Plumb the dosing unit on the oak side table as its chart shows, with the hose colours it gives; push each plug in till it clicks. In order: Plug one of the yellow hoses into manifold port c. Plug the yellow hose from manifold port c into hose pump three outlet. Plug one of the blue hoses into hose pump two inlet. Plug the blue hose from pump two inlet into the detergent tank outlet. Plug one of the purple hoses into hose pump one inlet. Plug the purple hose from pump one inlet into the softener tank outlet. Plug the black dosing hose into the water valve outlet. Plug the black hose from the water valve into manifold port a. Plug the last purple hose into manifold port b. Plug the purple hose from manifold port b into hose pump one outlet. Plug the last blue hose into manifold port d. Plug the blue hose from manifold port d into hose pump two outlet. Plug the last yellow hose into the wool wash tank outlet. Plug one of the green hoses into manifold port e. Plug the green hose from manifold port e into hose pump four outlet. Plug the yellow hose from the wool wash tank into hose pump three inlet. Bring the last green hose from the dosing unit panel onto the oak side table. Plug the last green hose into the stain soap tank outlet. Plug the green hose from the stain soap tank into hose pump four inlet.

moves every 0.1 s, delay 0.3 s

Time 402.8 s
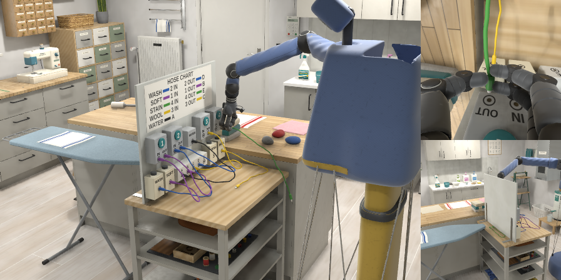C518 R521718977491597521448513416003t500484659i515507662m485514661e627591943

hold
hold
hold
hold
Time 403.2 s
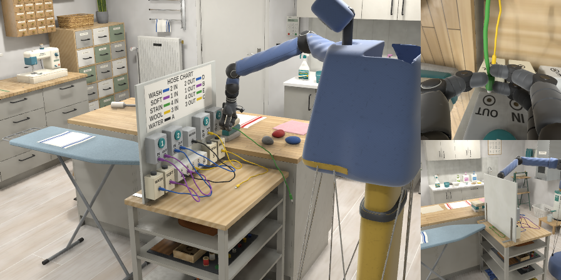C518 R521718977491597521448513416003t500484659i515507662m485514661e627591943

hold
hold
hold
hold
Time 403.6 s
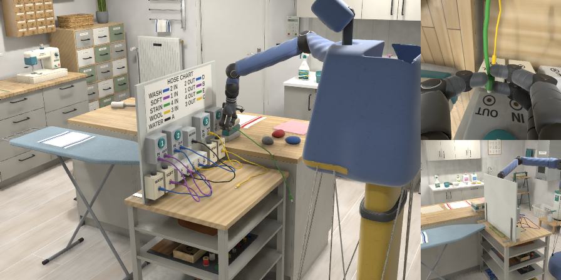C518 R521718977491597521448513416003t500484659i515507662m485514661e627591943

hold
hold
R509491493
R517482488e516490502
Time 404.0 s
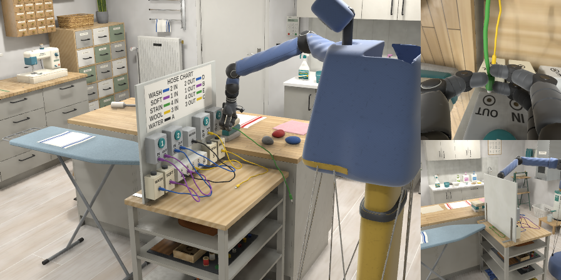C518 R521718977491597521448513416003t500484659i515507662m485514661e627591943

R520470484499498501500e525486503
R517462482499495502500i500491494
R512458484498493502500t500509495m500491495
R506457485497492502500t500510494i500490493m500490495
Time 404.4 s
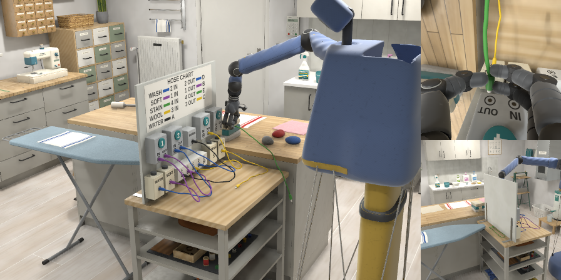C518 R526711973490597521449513415003t500484659i515507662m485514661e635587944

R502457486497492503500
R502457487498491503500e520487499
R502456487498491503500e521488499
R502455485497491503500e521491499
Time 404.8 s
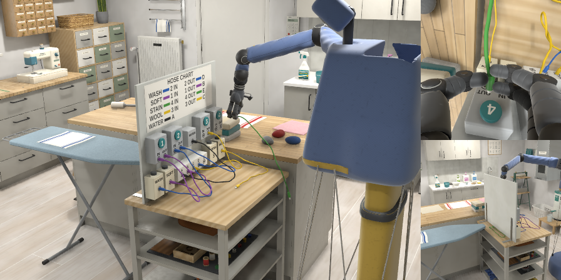C518 R529694967483597517458508409003t500484659i515507662m485514661e647581945

R503457485497491503500e519490498
R502457485498490503500
R501457484498488503500
R501459483498487503500
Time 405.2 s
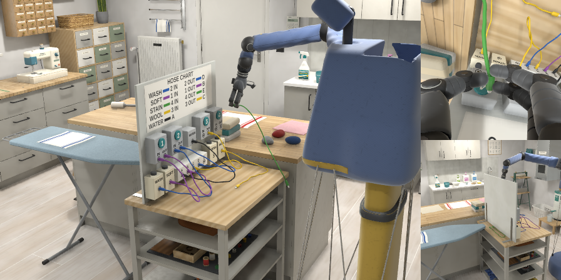C518 R530676961476597511471504405003t500484659i515507662m485514661e657576944

R500463483498486503500
R499466484499485503500e510493498
R499469484499485503500e507492498
R499471484499485502500
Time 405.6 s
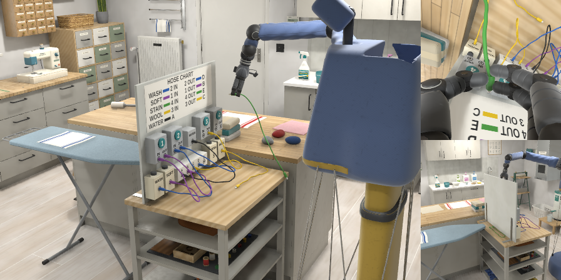C518 R531659955470595504489501401003t500484659i515507662m485514661e664573943

R499473484499485502500
R498474485500486502500
R498477487500488502500t500509495i500491494m500491495
R499483489500491502500t500507496i500492495m500492496
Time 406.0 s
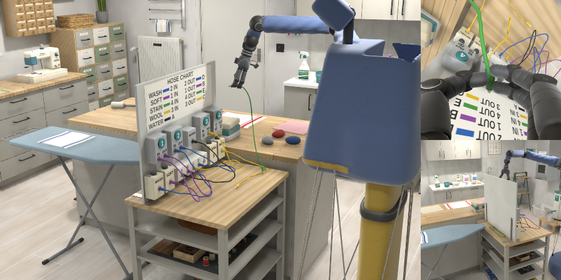C518 R530647948466594496511500401003t500484659i515507662m485514661e667570943

R500490493499495501500
hold
hold
hold
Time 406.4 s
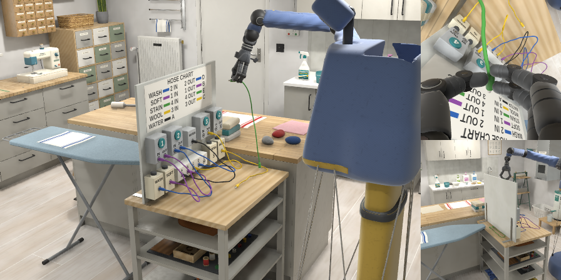C518 R529641944464593491524500403003t500484659i515507662m485514661e668568942

hold
hold
hold
hold
